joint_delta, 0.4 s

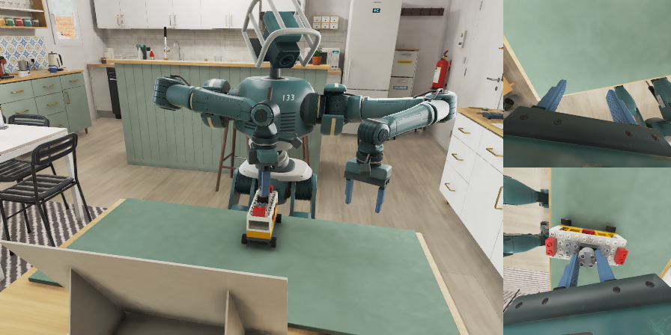R joints 106 9 -99 91 -75 84 -33, 419 36 154, 1 1 -100, 92 39 1, 30. L joints 121 73 -123 124 -84 83 23, 358 310 108, -1 1 -100, -44 -90 0, 75. Torso joints 351. Base. Camera 1256 174 546, -91 -19 -36, -21 98 1

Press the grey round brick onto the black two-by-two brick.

R500500500500500501499489 L501500501500501501500500 B500500500
